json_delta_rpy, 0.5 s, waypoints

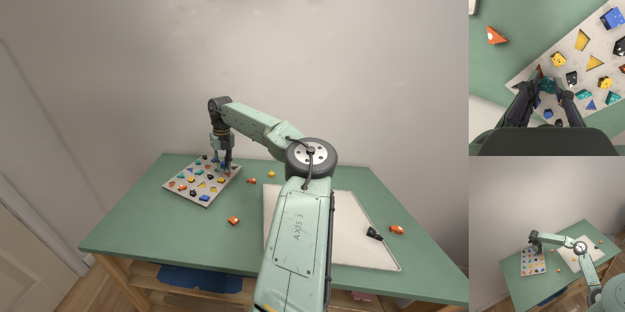R 821 123 70, 0 0 -100, -50 87 0, 26. Base. Camera 245 10 491, 84 10 -54, 11 -99 0

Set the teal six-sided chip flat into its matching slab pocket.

{"arm": {"position": {"x": 25.7, "y": 31.5, "z": -21.1}, "rotation": {"roll": -0.1, "pitch": -0.1, "yaw": -14.2}, "grip": 0.17}, "base": {"forward": 0.1, "left": -0.1, "turn_left": 0.0}}
